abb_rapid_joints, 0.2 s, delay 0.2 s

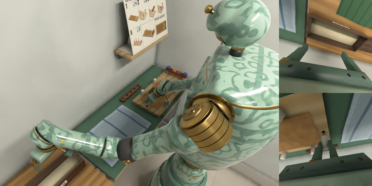R joints 5 31 -41 116 27 -92 82, 385 -193 77, 52 -5 -85, 9 100 -1, 20. L joints 38 5 28 81 40 -126 16, 530 419 180, 26 -1 -97, 0 100 -1, 110. Torso joints 448. Base. Camera 67 578 882, 33 -67 -67, -87 -49 6
T_ROB_R: MoveAbsJ [5.4,31.4,-41.3,116.1,26.8,-91.6,81.5], vmax, fine, tool0;
T_ROB_R: g_MoveTo 19.9;
T_ROB_L: MoveAbsJ [38.2,4.9,28.1,80.7,39.5,-126.3,15.7], vmax, fine, tool0;
T_ROB_L: g_MoveTo 110.0;
Set_torso [447.5];
Set_base [0.0,0.0,0.0];

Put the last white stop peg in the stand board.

T_ROB_R: MoveAbsJ [5.5,31.4,-41.4,115.2,26.4,-90.7,81.3], vmax, fine, tool0;
T_ROB_R: g_MoveTo 0.0;
